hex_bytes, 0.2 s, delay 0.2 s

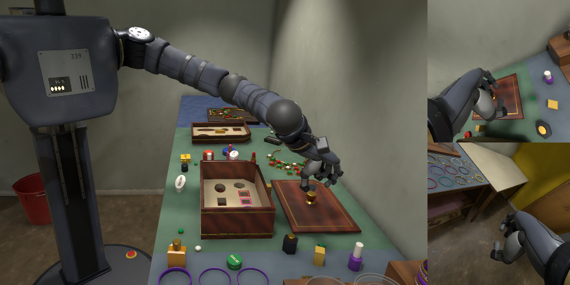R -431 309 295, 2 100 -5, 41 -5 -91, 16, tips 17 25 106, 17 68 108, 6 44 74, -10 40 66, -21 39 60. L 260 383 627, 4 100 2, -93 5 -36, 15, tips 17 -26 106, 17 -68 108, 6 -43 74, -10 -40 66, -21 -39 59. Base. Camera 1290, 1 39 92, 100 -2 0

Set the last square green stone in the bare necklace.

8108027F4800800800D618008008008008008008008008008008008008008008007EB7F67FF800800800D8F8008008008008008008008008008008008008008008007FF800804
